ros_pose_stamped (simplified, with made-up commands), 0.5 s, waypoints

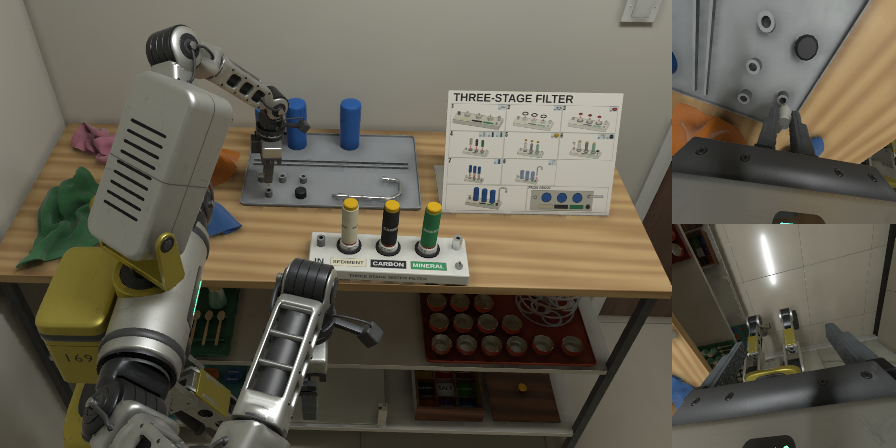R 309 -143 1113, 0 0 -100, 0 -100 0, 110. L 167 557 925, -10 -3 -99, 19 -98 1, 17. Base. Camera 343 -675 1938, 0 72 -69, 100 1 1
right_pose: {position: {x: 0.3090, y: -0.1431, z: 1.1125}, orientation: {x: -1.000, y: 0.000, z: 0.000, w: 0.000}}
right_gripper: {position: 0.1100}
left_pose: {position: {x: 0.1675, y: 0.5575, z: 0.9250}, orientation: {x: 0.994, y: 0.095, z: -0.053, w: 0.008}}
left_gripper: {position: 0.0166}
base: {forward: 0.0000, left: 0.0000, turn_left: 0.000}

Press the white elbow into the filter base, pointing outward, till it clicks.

right_pose: {position: {x: 0.3091, y: -0.1435, z: 1.1124}, orientation: {x: -1.000, y: 0.000, z: 0.000, w: 0.001}}
left_pose: {position: {x: 0.2784, y: 0.3974, z: 0.9548}, orientation: {x: 0.995, y: 0.089, z: -0.053, w: 0.008}}
left_gripper: {position: 0.0000}
base: {forward: 0.0002, left: 0.0000, turn_left: 0.000}
